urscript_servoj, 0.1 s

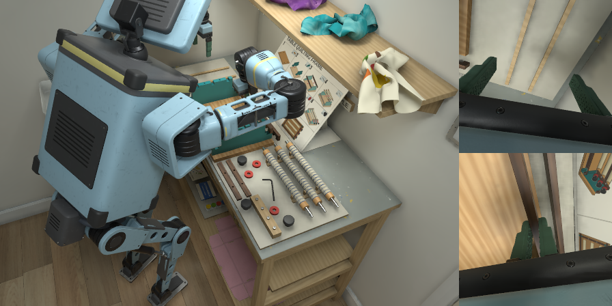R joints 124 28 -99 97 -95 85 5, 542 -129 92, 11 -9 -99, 89 -42 14, 11. L joints 128 30 -93 71 -84 93 -157, 624 216 171, 0 0 -100, 29 96 0, 110. Torso joints 367. Base. Camera -424 -801 992, 55 44 -71, 65 -76 3
servoj([2.1603, 0.4915, -1.7213, 1.6925, -1.6659, 1.4886, 0.0821]) # right
rq_move(229) # right
servoj([2.2356, 0.5242, -1.6292, 1.2326, -1.4584, 1.6237, -2.7328]) # left
rq_move(1) # left
set_torso([0.367])
set_base([0.000, 0.000, 0.0000])

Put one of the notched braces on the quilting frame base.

servoj([2.1537, 0.4878, -1.7214, 1.6908, -1.6741, 1.4779, 0.0866]) # right
rq_move(235) # right
set_base([0.000, 0.000, -0.0002])
